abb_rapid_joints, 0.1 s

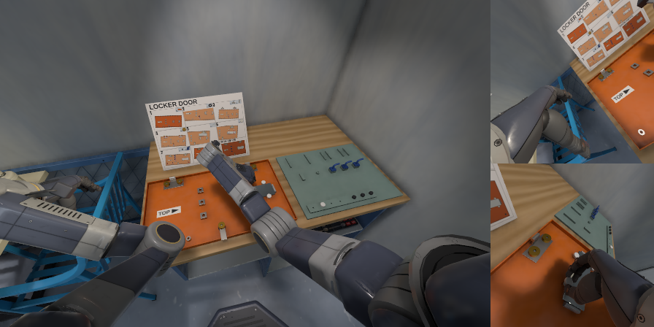R joints -24 51 -4 40 -32 -104 108, 577 -99 38, 0 0 -100, 7 -100 0, 10, tips 14 33 124, 24 60 125, 6 57 124, -10 43 56, -22 42 51. L joints -11 50 55 113 -17 -115 -53, 449 351 222, 0 0 -100, -100 0 0, 96, tips 15 12 123, 21 -106 124, 4 -106 125, -13 -107 122, -28 -104 102. Torso joints 605. Base. Camera 113 -14 666, 67 -13 -73, -19 -98 0
T_ROB_R: MoveAbsJ [-23.7,51.1,-4.4,39.9,-31.6,-104.0,108.0], vmax, fine, tool0;
T_ROB_R: g_MoveTo 10.1;
T_ROB_R: Set_thumb [14.2,33.2,123.9];
T_ROB_R: Set_index [23.6,59.5,124.9];
T_ROB_R: Set_middle [5.6,57.1,123.9];
T_ROB_R: Set_ring [-10.2,42.7,56.1];
T_ROB_R: Set_little [-22.1,41.7,50.7];
T_ROB_L: MoveAbsJ [-11.5,50.2,54.8,113.4,-16.8,-114.6,-53.4], vmax, fine, tool0;
T_ROB_L: g_MoveTo 96.0;
T_ROB_L: Set_thumb [15.0,12.0,123.1];
T_ROB_L: Set_index [21.1,-105.7,124.2];
T_ROB_L: Set_middle [4.0,-106.2,125.3];
T_ROB_L: Set_ring [-12.6,-106.9,121.5];
T_ROB_L: Set_little [-28.2,-104.4,102.2];
Set_torso [604.9];
Set_base [0.0,0.0,0.0];

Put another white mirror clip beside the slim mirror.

T_ROB_R: MoveAbsJ [-23.6,51.1,-4.4,39.5,-31.6,-103.6,108.2], vmax, fine, tool0;
T_ROB_R: g_MoveTo 0.0;
T_ROB_R: Set_thumb [15.2,40.2,121.9];
T_ROB_R: Set_index [23.6,56.5,123.9];
T_ROB_R: Set_middle [5.5,55.1,122.9];
T_ROB_R: Set_ring [-10.4,43.0,56.1];
T_ROB_R: Set_little [-21.5,41.9,51.4];
